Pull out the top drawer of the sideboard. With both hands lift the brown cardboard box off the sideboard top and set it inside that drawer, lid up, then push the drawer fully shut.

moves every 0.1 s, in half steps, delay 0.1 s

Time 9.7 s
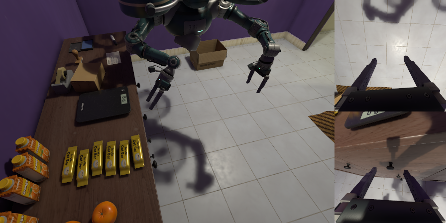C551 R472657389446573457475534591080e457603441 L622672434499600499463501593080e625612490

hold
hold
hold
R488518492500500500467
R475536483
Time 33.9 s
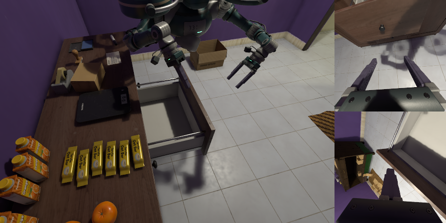C551 R515619378551575457453566559000e453600442 L581652423437573473476515596080e624618494

R422488477473480477500 L447472489495508513500
R417492482470480480500 L447472489496508512500
R412494488468482483500 L446470488495508509500
R407496493466486487500 L444470487495508509500
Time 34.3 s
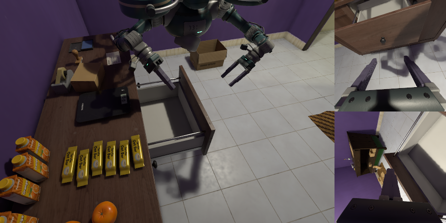C551 R499617375567557452458582538000e441605451 L571646421430567474480516597080e621619490

R401498500464490491500 L437468488495510509500
R394498508463490494500 L432466487495510509500e478494468
R388498516462492500500 L429466488496510507500
R386496520463496506500 L429466488495508504500
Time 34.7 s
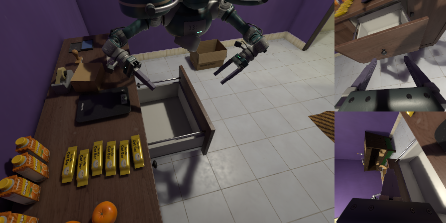C551 R478616376572541444460591514000e431606463 L558640418425562477486518597080e617618483

R385496526468498510500e464484553 L428466487494508503500
R386492529472498515500e471476548 L427466489495508502500
R391490532476500519500e477480540 L430468491495508502500
R396488532479500523500e485488533 L434470493495506502500
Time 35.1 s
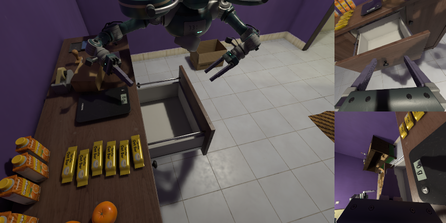C551 R455614381569535437452587495000e424602473 L543633416423560480491521597080e610616476

R396492536483502525500 L433472495493506501500
R391494541484504526500 L429470495493506501500
R389502544485506528500 L426470495492506498500
R390508547487506529500 L428472496492506498500
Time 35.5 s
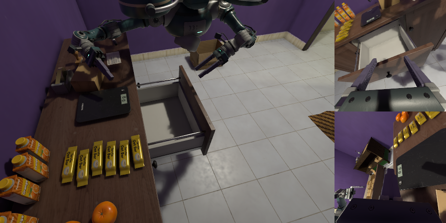C551 R434612389561538431437576486000e423603477 L529627415422560480495526597080e603614470

R390516551491508531500 L425470497492506498500
R388518555492510532500 L424472499490506497500
R393518555493510530500 L425472502490504497500
R399514551495510531500 L428476504490504497500
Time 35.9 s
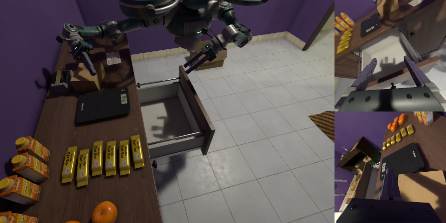C551 R412614399548544424421560485000e422604480 L514622415423560480500532595080e594610465

R413510547497508528500 L438478502490502497500
R425506540499508524500 L447482502492502498500
R441506532500506518500 L458484503494502499500
R452506527501506516500 L465488502494502499500
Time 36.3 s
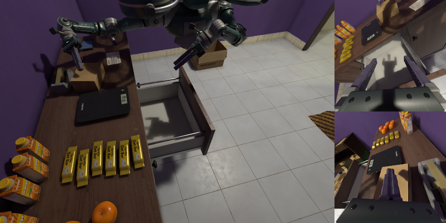C551 R396614407536548420412545487000e421600481 L503618416423560478502537593080e586607462

R471506517502504510500 L479492501
R487504507
R497502501 L500500500
hold
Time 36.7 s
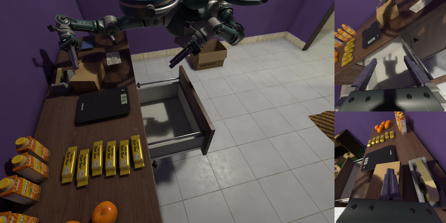C551 R393614409533550420410541489000e421598481 L500617416423560477502539592080e584606461

hold
R502506501
R503516504
R504524505
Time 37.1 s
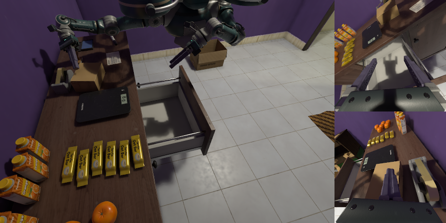C551 R393616409533550420410541489000e421600481 L500617416423560477502539592080e584606461

R504524505
R504520502
R502516501
R500512500
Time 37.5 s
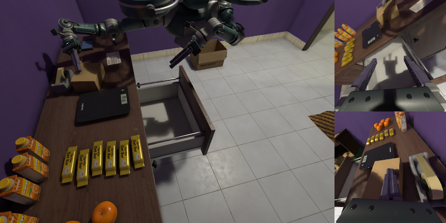C551 R393619410533550420410541489000e421604483 L500617416423560477502539592080e584606461

hold
R500506500
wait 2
R502504501
hold
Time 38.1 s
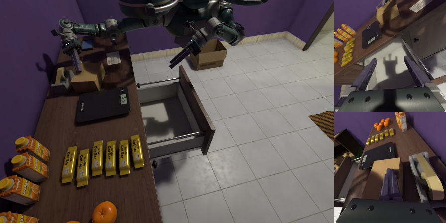C551 R393619410533550420410541489000e421604483 L500617416423560477502539592080e584606461

hold
R525506504504494500500
R552506509509488500500
R574506514511482501500
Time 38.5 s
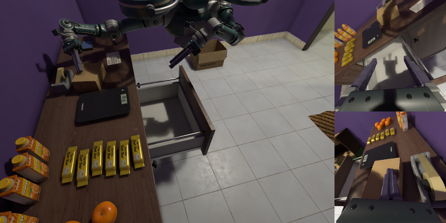C551 R398619410535552422410541487000e422606484 L500617416423560477502539592080e584606461

R584506516513480500500
R587506515513478500500
R588506516513478500500
R588506516512480502500
